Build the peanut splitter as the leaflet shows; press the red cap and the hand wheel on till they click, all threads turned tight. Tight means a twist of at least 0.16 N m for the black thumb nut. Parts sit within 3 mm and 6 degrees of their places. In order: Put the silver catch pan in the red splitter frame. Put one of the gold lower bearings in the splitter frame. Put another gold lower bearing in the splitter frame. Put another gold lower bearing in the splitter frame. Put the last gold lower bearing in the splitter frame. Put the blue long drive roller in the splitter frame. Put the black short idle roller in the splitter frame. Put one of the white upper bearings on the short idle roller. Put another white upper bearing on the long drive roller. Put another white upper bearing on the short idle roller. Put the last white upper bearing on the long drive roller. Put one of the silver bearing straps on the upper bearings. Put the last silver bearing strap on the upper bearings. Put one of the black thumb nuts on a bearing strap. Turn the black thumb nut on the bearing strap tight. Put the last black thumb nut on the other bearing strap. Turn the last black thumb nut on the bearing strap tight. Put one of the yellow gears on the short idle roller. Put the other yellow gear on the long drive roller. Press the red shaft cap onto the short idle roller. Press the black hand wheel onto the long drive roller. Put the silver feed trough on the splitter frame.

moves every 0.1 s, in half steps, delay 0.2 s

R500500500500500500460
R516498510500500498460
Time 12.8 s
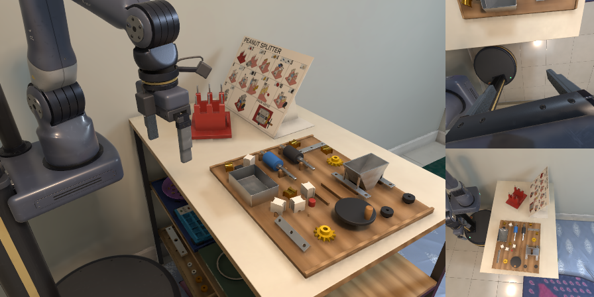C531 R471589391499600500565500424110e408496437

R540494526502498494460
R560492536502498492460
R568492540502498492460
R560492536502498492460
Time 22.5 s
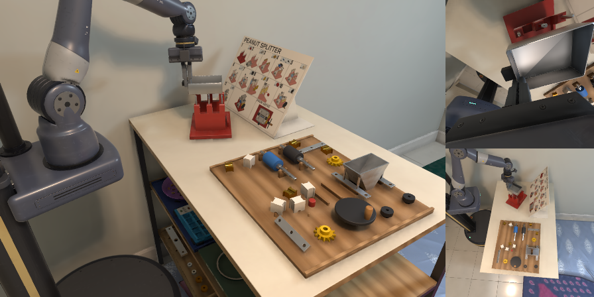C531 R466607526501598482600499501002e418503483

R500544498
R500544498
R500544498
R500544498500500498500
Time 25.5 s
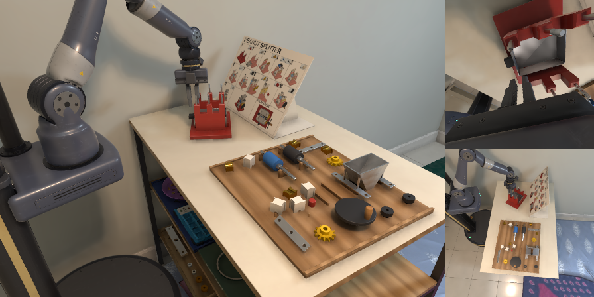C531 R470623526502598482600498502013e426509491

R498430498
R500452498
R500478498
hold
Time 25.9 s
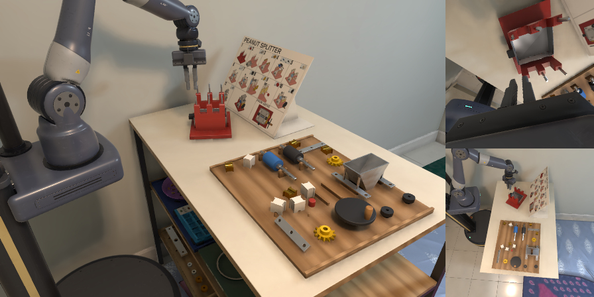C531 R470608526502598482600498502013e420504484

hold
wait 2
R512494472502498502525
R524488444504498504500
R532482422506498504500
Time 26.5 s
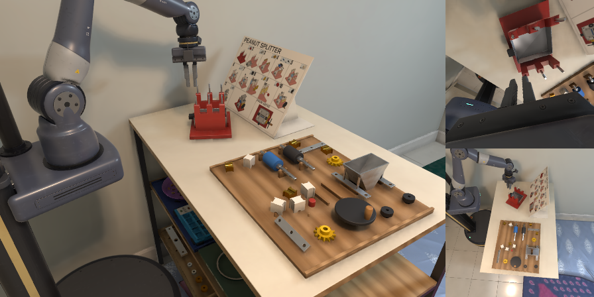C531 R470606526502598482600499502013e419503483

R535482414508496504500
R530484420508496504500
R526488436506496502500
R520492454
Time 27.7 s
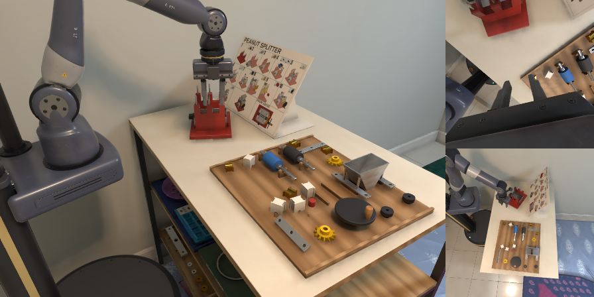C531 R491606478498600496600503509038e423499462

R528592440502498498500
R524596448502500498500
R522592456502500496500
R514580470
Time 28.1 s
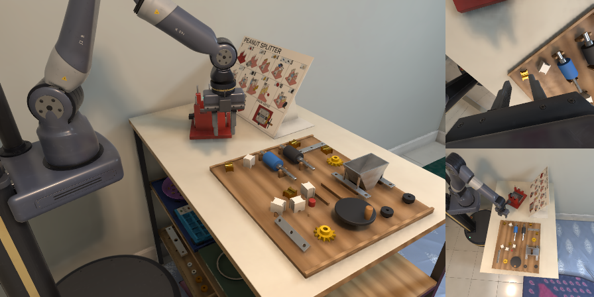C531 R498624463499600499599501510038e435505457

R506558486
R502530494
R500510498
hold
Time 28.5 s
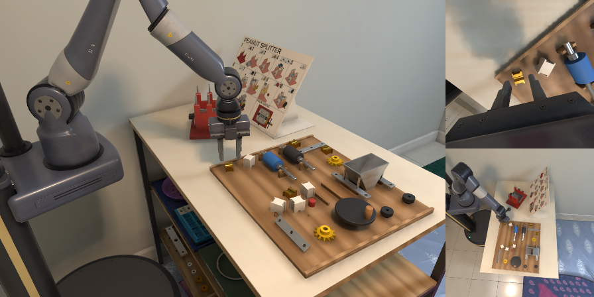C531 R501639458500600500599500510038e447513455

hold
hold
R498498500
hold
R498498502
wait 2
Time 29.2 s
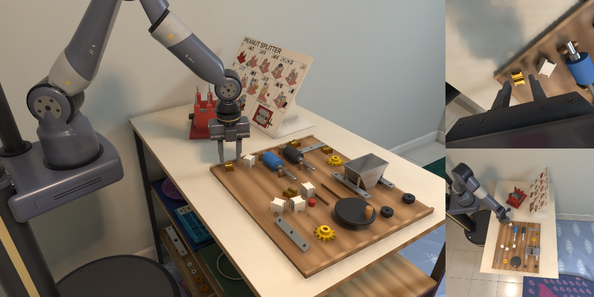C531 R501640458500600500599500510038e448514455

hold
R494514498
R492528498
R494532498
R496528500
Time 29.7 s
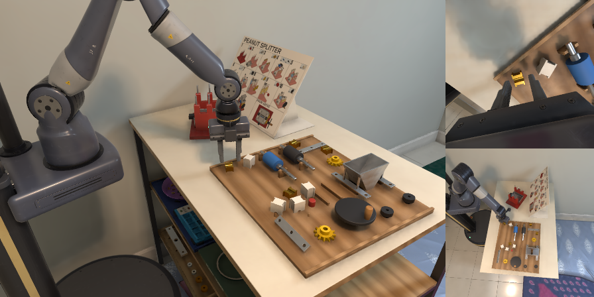C531 R500641458500600500599500510038e448514455

R498516500
hold
hold
R500498500500498500462
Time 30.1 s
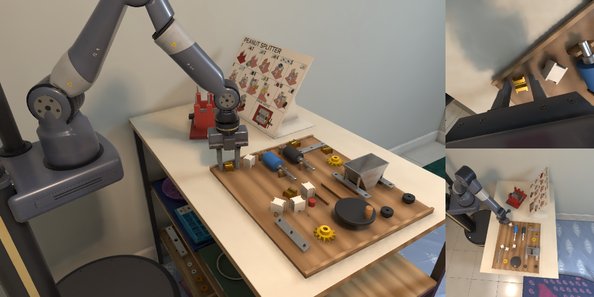C531 R499647458500600500599500510038e452517455

hold
R498500500
hold
hold
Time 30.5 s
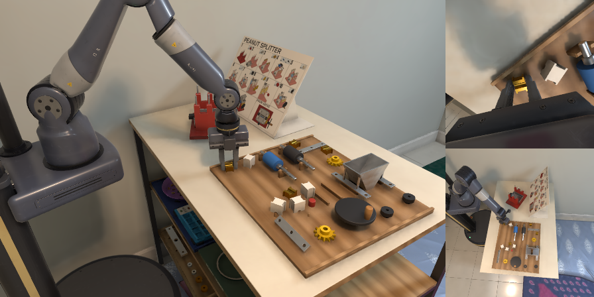C531 R500647458500600500599500511023e452517455

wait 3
R498482498
R498464498
R498456500
R498462500
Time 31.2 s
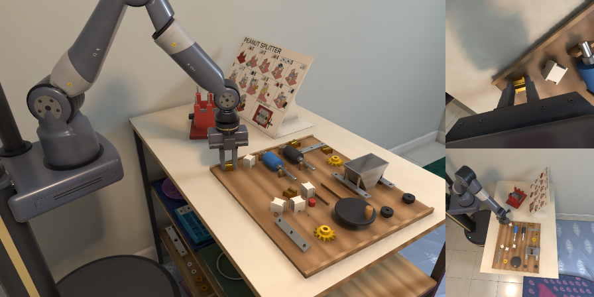C531 R499646458500600500599500511023e451516455

R500478500
R500492500
hold
hold
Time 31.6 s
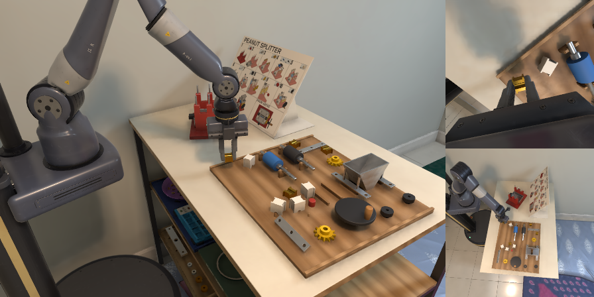C531 R499638458500600500599500511023e446512455

B498501500
B493502500
B491502500
B494501500
hold
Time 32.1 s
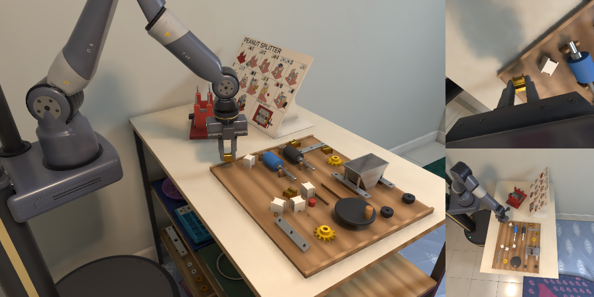C531 R498638457500600500599500511023e445512454

hold
hold
hold
R496484526500482500500
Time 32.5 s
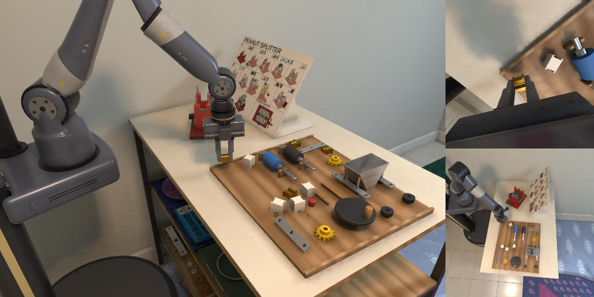C531 R497638456500600500599500511023e444512453

R492470556500464500500
R490458578500450500500
R487450588500440500500
R487446594500436500500
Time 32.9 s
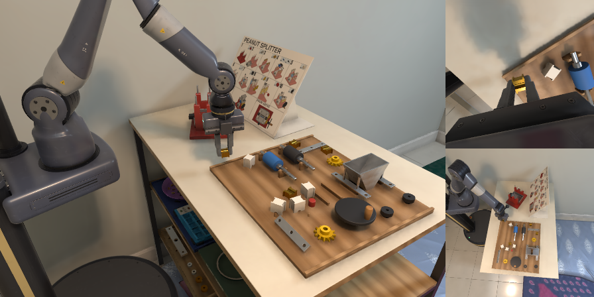C531 R496635462500600500597500525023e441511456

R487448596500436500500
R487448596502436500500
R487448594502436502500
R487448594500436502500
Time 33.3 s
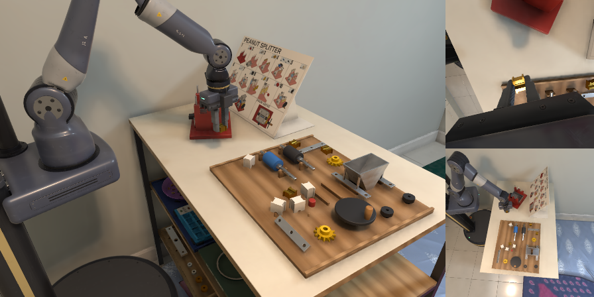C531 R494624483501600499575500566023e434507465

R487446596500436500500
R487446594502436500500
R487454586502440500500
R492482564502456500500
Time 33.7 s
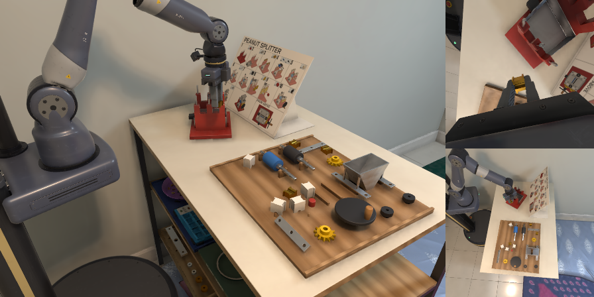C531 R491613504500600499534501594023e429505472

R494506540502472500500
R498512518500488500500
hold
hold
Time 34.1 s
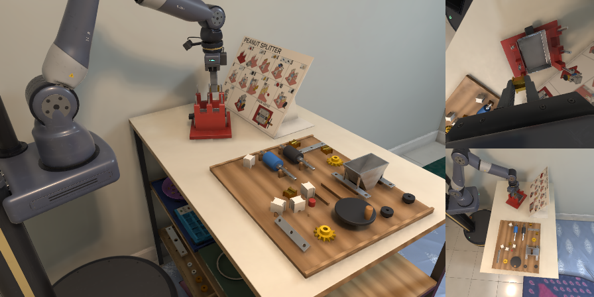C531 R489608519500600500500500600023e428507478

R498498496502500500500
R498498498
hold
hold
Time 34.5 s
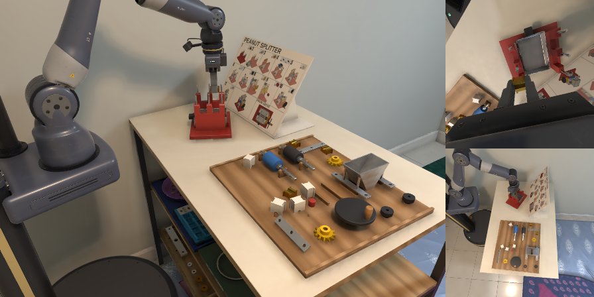C531 R489609520500600500498500600023e428507478

hold
hold
R500498496
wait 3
R500516500498500500500
